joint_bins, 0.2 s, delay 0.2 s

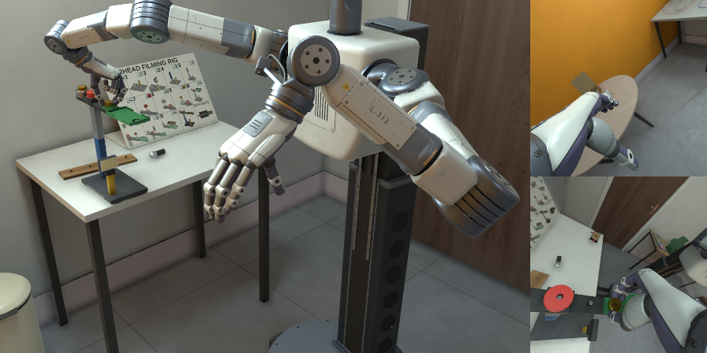R joints 110 14 118 59 27 99 -48, 430 -589 304, 0 -1 -100, -98 22 0, 21, tips 14 26 125, 24 62 126, 6 63 126, -10 43 56, -22 42 51. L joints 68 64 -33 112 70 -99 35, 520 347 433, 0 0 -100, -100 0 0, 96, tips 15 12 123, 21 -106 124, 4 -106 125, -13 -107 122, -28 -104 102. Torso joints 713. Base. Camera 896 992 841, -48 -76 -45, -84 54 0

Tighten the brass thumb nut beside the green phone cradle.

140 106 134 168 110 65 65 84 128 130 128 128 130 128 128 129 128 128 127 132 128 127 130 129 127 128 129 128 127 129 255 128 128 128 128 128 128 128 128 128 128 128 128 128 128 128 128 128 128 128
